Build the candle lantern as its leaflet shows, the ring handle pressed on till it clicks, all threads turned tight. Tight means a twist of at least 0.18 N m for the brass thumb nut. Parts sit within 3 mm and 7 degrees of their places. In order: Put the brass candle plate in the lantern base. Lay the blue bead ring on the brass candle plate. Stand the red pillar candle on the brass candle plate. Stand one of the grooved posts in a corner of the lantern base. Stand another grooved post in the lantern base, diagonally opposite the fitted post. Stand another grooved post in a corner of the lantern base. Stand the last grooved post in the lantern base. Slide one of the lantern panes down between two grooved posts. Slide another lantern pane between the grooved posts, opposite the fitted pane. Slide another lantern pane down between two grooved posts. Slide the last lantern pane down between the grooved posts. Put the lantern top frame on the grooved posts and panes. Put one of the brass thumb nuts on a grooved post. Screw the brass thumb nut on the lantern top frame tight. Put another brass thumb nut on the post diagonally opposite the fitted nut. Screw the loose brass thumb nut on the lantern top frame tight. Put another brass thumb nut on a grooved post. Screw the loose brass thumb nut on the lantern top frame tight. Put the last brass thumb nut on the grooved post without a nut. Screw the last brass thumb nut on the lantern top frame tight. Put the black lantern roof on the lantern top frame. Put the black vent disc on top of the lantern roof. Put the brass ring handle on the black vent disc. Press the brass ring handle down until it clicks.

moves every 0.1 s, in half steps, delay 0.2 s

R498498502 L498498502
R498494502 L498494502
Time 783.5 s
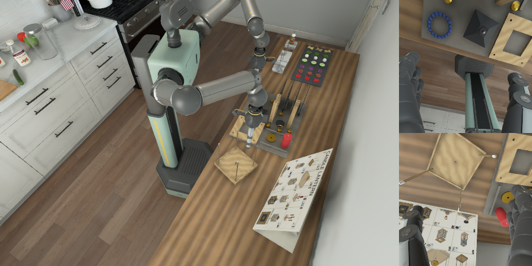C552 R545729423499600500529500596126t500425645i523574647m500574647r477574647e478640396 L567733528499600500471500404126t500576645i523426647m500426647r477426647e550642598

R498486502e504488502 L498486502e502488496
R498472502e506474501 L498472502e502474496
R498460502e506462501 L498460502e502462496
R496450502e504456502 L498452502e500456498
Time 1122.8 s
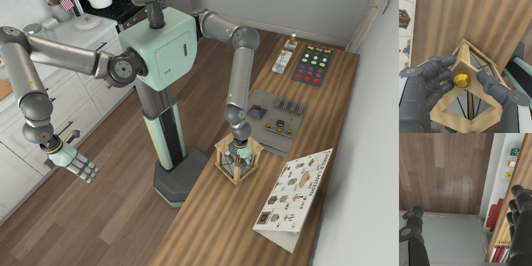C552 R371691363500600500594500465126t500425645i523574647m500574647r477574647e341600430 L527742394500600500404500526036t500526644i523477647m500472647r477476646e535630460

L510496501500414500500t500497500i500505500m500503500r500503500
L510496503500414500500m500505500r500504500
L507496507500414500500t500496500i500505500r500504500
L507496507500414500500t500496500i500505500m500505500r500504500
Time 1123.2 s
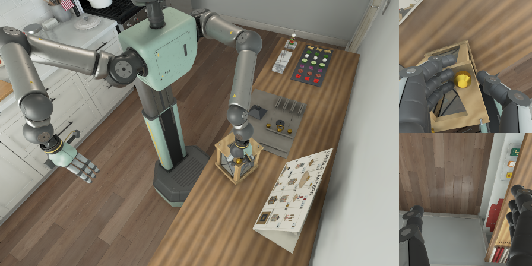C552 R371691363500600500594500465126t500425645i523574647m500574647r477574647e341600430 L529742393500600500409500458033t500525644i523479647m500475646r477477646e540636461

L505498507500440500500i500505500m500505500r500504500
L502500504500474500500t500496500i500505500m500505500r500504500
Lt500497501i500505500m500505500r500504500
Lt500497501i500505500m500505500r500504500
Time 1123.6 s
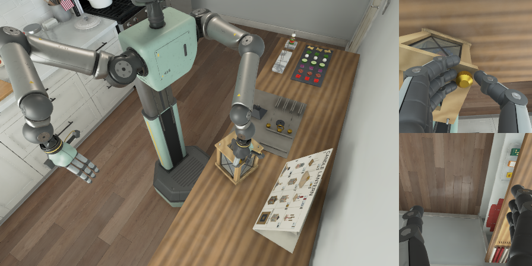C552 R371691363500600500594500465126t500425645i523574647m500574647r477574647e341600430 L531742394500600500440500420024t500521644i523484647m500480646r477481646e542639462

Lt500496500i500505500m500499500r500504500
Lt500495500i500505500m500499500r500504500
L498498504500502500500t500499500i500505500r500499500
L500498504500510500500i500505500
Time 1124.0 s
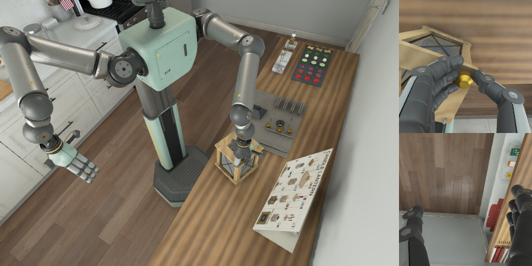C552 R371691363500600500594500465126t500425645i523574647m500574647r477574647e341600430 L531742394500600500442500419018t500518645i523490647m500482647r477485647e541639462

L500498504500516500500t500494498i500502499m500505499r500504499
L500498504500518500500t500485494i500505497m500509497r500509497
L498498502498518500500t500477489i500509495m500513495r500513495
L498498502498522500500t500480490i500507496m500511496r500511496
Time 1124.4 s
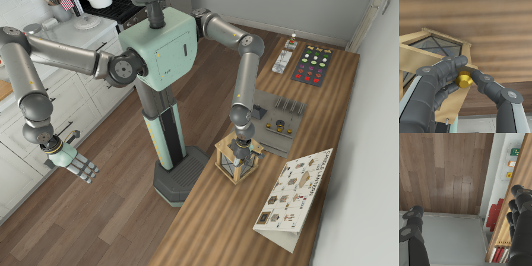C552 R371691363500600500594500465126t500425645i523574647m500574647r477574647e341600430 L530742394500600500436500423017t500517645i523494646m500482647r477485647e541639461

L500496504500524500500t500480489i500505497m500513495r500512495
L500496504500524500500t500480490
L500496504500520500500
L500496504498512500500m500514495r500511496
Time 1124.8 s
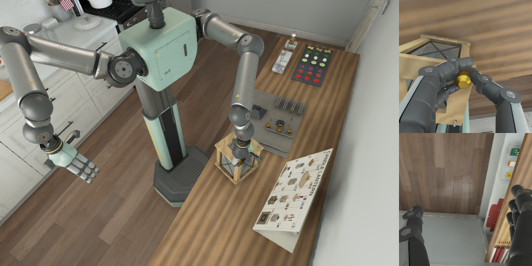C552 R371691363500600500594500465126t500425645i523574647m500574647r477574647e341600430 L530742393500600500426500433014t500514644i523502642m500482647r477487646e540638461

hold
hold
L500496504500522500500
L498496504500542500500
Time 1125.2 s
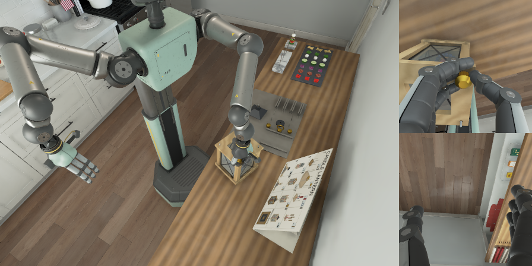C552 R371691363500600500594500465126t500425645i523574647m500574647r477574647e341600430 L530742393500600500420500440014t500514644i523502641m500482647r477487646e540637461

L496496504498550500500
L495496506498548500500
L497496508500530500500m500509497r500513495
L499496508500512502500
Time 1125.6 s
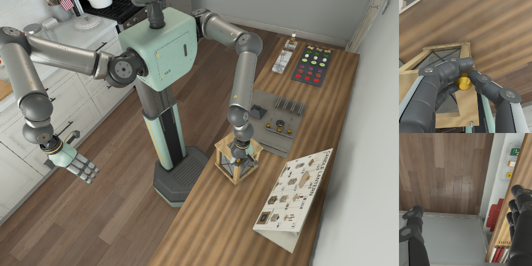C552 R371691363500600500594500465126t500425645i523574647m500574647r477574647e341600430 L529742393500600500408500460010t500513644i523502641m500486646r477486646e539635460

hold
hold
L504498504500494500500m500507497r500515494
L504498504500486500500t500486493m500505498r500511496
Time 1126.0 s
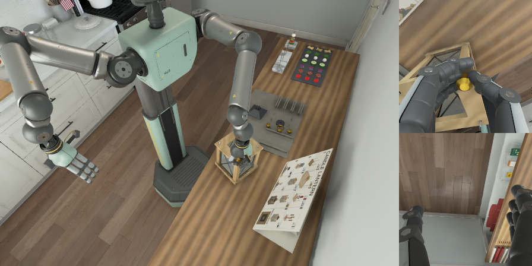C552 R371691363500600500594500465126t500425645i523574647m500574647r477574647e341600430 L529742393500600500404500473008t500512644i523502641m500487645r477486646e538634460

L504496504498482500500t500495498m500502500r500504499
L503496506498482500500t500501500m500499500r500499500
L503496506i500499500
L501494506500500500500t500500499i500498500
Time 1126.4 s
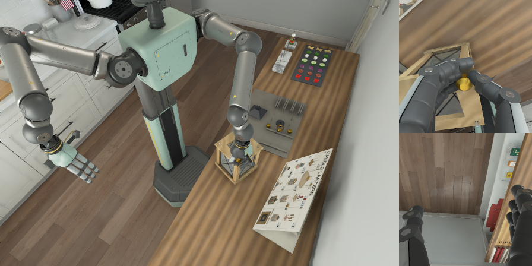C552 R371691363500600500594500465126t500425645i523574647m500574647r477574647e341600430 L529742393500600500407500463009t500514644i523502641m500487646r477485647e539635461

L499480506500514500500t500500499m500499500r500499500
L497462506500526500500t500499499i500498500m500498500
L499440510t500502499i500494501m500495500r500495500
L506430517500496500500t500507500i500484503m500491500r500492499
